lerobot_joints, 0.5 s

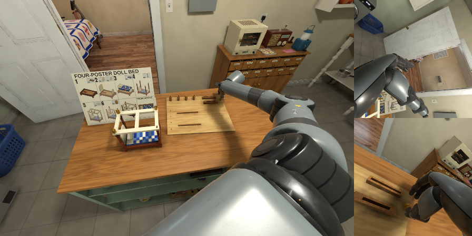R joints 20 71 -37 62 54 -37 44, 556 -684 56, 0 -1 -100, 79 -62 0, 32, tips 17 22 123, 26 71 124, 6 71 125, -13 40 67. L joints -35 98 84 137 -103 52 -14, 431 153 630, 67 -73 13, -71 -59 38, 96, tips 17 13 122, 29 -106 123, 6 -107 125, -18 -107 121. Torso joints 748. Base. Head -33 50. Camera 115 -42 659, 54 -35 -76, -54 -84 0
{"right_j1.pos": 20.1, "right_j2.pos": 70.5, "right_j3.pos": -36.9, "right_j4.pos": 61.7, "right_j5.pos": 54.2, "right_j6.pos": -36.7, "right_j7.pos": 44.2, "right_grip.pos": 33, "right_thumb_x.pos": 16.6, "right_thumb_y.pos": 22.5, "right_thumb_z.pos": 123.2, "right_index_x.pos": 25.7, "right_index_y.pos": 70.7, "right_index_z.pos": 124.2, "right_middle_x.pos": 5.6, "right_middle_y.pos": 71.4, "right_middle_z.pos": 124.9, "right_ring_x.pos": -13.1, "right_ring_y.pos": 40.5, "right_ring_z.pos": 66.5, "left_j1.pos": -34.9, "left_j2.pos": 98.2, "left_j3.pos": 83.8, "left_j4.pos": 137.1, "left_j5.pos": -102.9, "left_j6.pos": 52.2, "left_j7.pos": -14.0, "left_grip.pos": 100, "left_thumb_x.pos": 16.8, "left_thumb_y.pos": 12.6, "left_thumb_z.pos": 122.0, "left_index_x.pos": 29.1, "left_index_y.pos": -106.0, "left_index_z.pos": 123.5, "left_middle_x.pos": 5.6, "left_middle_y.pos": -106.9, "left_middle_z.pos": 124.6, "left_ring_x.pos": -18.0, "left_ring_y.pos": -107.0, "left_ring_z.pos": 121.0, "t1.pos": 748.5, "forward.pos": 0.0, "left.pos": 0.0, "turn_left.pos": 0.0, "pan.pos": -32.8, "tilt.pos": 49.8}

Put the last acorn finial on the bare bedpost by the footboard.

{"right_j1.pos": 20.9, "right_j2.pos": 69.2, "right_j3.pos": -39.7, "right_j4.pos": 58.6, "right_j5.pos": 55.1, "right_j6.pos": -33.8, "right_j7.pos": 43.7, "right_grip.pos": 19, "right_thumb_x.pos": 16.7, "right_thumb_y.pos": 29.0, "right_thumb_z.pos": 123.3, "right_index_x.pos": 25.5, "right_index_y.pos": 64.6, "right_index_z.pos": 124.2, "right_middle_x.pos": 5.6, "right_middle_y.pos": 61.9, "right_middle_z.pos": 124.3, "right_ring_x.pos": -13.2, "right_ring_y.pos": 40.5, "right_ring_z.pos": 65.9, "left_j1.pos": -34.9, "left_j2.pos": 98.2, "left_j3.pos": 83.7, "left_j4.pos": 137.2, "left_j5.pos": -103.0, "left_j6.pos": 52.1, "left_j7.pos": -13.9, "left_grip.pos": 100, "left_thumb_x.pos": 16.8, "left_thumb_y.pos": 12.6, "left_thumb_z.pos": 122.0, "left_index_x.pos": 29.1, "left_index_y.pos": -106.0, "left_index_z.pos": 123.5, "left_middle_x.pos": 5.6, "left_middle_y.pos": -106.9, "left_middle_z.pos": 124.6, "left_ring_x.pos": -18.0, "left_ring_y.pos": -107.0, "left_ring_z.pos": 121.0, "t1.pos": 749.2, "forward.pos": 0.0, "left.pos": 0.0, "turn_left.pos": 0.0, "pan.pos": -32.6, "tilt.pos": 49.7}
